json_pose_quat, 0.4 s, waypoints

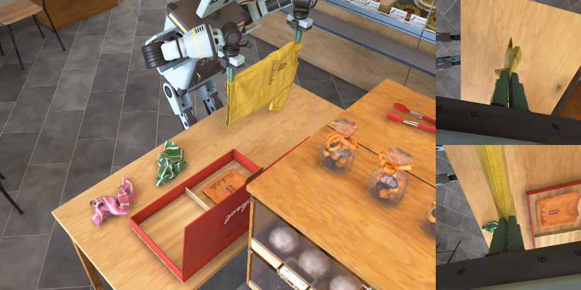R 448 -219 397, -1 -1 -100, 100 0 -1, 4. L 445 217 395, -1 -1 -100, 100 0 -1, 4. Base. Camera 1512 -1250 1433, -54 48 -69, 68 73 -2
{"right": {"position": [0.448, -0.219, 0.397], "rotation": [0.001, -0.709, -0.706, 0.007], "gripper": 0.004}, "left": {"position": [0.445, 0.217, 0.395], "rotation": [0.001, -0.708, -0.706, 0.006], "gripper": 0.004}, "base": [0.000, 0.000, 0.000]}

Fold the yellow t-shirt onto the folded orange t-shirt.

{"right": {"position": [0.449, -0.219, 0.390], "rotation": [0.001, -0.709, -0.705, 0.005], "gripper": 0.003}, "left": {"position": [0.447, 0.217, 0.388], "rotation": [-0.001, -0.708, -0.706, 0.004], "gripper": 0.002}}
